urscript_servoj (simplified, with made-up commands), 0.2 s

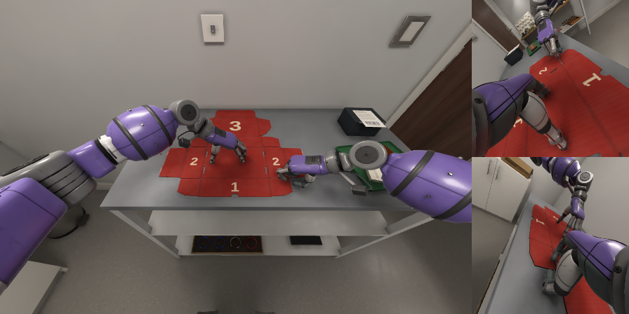R joints 70 64 -58 106 104 -44 -51, 463 -174 0, 7 19 -98, 33 92 21, 11, tips 17 28 106, 17 65 107, 6 44 75, -10 40 66. L joints 92 30 -68 80 92 -63 -47, 548 31 15, 2 -3 -100, -8 100 -3, 96, tips 15 10 124, 21 -102 125, 4 -101 125, -12 -103 122. Torso joints 386. Base. Head 0 48. Camera 176 0 444, 67 0 -74, 0 -100 0
right: servoj([1.2291, 1.1246, -1.0163, 1.8464, 1.8074, -0.7672, -0.8842])
right: rq_move(225)
right: set_thumb([0.017, 0.028, 0.106])
right: set_index([0.017, 0.065, 0.107])
right: set_middle([0.006, 0.044, 0.075])
right: set_ring([-0.010, 0.040, 0.066])
left: servoj([1.5998, 0.5248, -1.1797, 1.3989, 1.5987, -1.1079, -0.8129])
left: rq_move(0)
left: set_thumb([0.015, 0.010, 0.124])
left: set_index([0.021, -0.102, 0.125])
left: set_middle([0.004, -0.101, 0.125])
left: set_ring([-0.012, -0.103, 0.122])
set_torso([0.386])
set_base([0.000, 0.000, 0.0000])
set_head([0.0003, 0.8389])

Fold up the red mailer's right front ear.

right: servoj([1.2358, 1.1023, -1.0251, 1.8411, 1.7828, -0.7657, -0.8619])
right: rq_move(226)
right: set_thumb([0.017, 0.028, 0.107])
right: set_ring([-0.010, 0.040, 0.067])
left: servoj([1.5936, 0.5041, -1.2012, 1.3605, 1.5822, -1.1122, -0.8181])
left: rq_move(4)
left: set_thumb([0.015, 0.005, 0.125])
left: set_index([0.021, -0.102, 0.126])
left: set_middle([0.003, -0.104, 0.125])
left: set_ring([-0.013, -0.103, 0.122])
set_torso([0.385])
